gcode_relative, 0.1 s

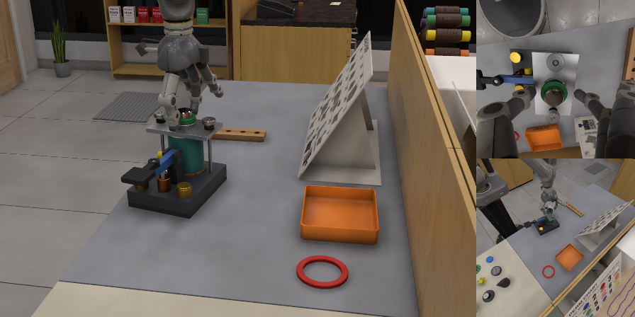R 533 281 178, 1 1 -100, 26 97 1, 73, tips 0 -50 176, 30 119 162, 0 46 178, -30 122 160. Base. Camera 812 -893 625, -12 90 -42, 99 13 -2

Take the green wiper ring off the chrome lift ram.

G91 G1 X0.0 Y0.0 Z0.0 A0.0 B0.0 C0.0 S63.8
M100 (thumb) 0.0 2.0 0.0
M100 (middle) 0.0 -2.1 0.0
